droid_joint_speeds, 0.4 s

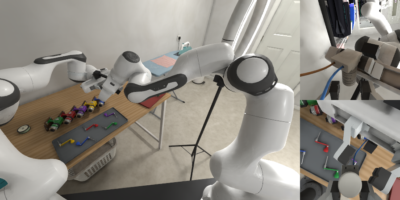R joints -21 34 77 109 -49 30 -171, 519 166 243, 31 53 -79, 92 -38 11, 24. L joints -45 53 66 88 32 118 -118, 543 192 265, -84 -54 2, 53 -83 15, 27. Camera -79 -8 646, 78 -7 -63, -10 -100 0

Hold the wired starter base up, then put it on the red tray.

[0.10, -0.13, -0.20, -0.03, 0.03, 0.09, 0.36, 1.00, 0.25, 0.29, -0.09, -0.67, -0.06, 0.30, 0.23, 0.66]
